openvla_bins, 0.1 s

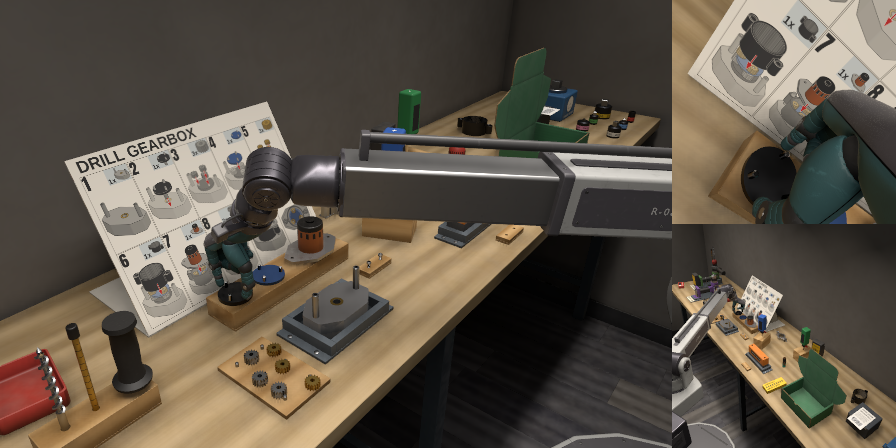R -171 101 905, 8 91 41, -76 -21 62, 30, tips 16 14 123, 15 81 123, 6 36 87, -9 31 78, -18 32 70. Base. Camera 575, -1 -88 -48

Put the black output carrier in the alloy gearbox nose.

128 130 129 128 128 128 81 128 128 128 128 128 128 128 128 128 128 128 128 128 128 128 128 128 128
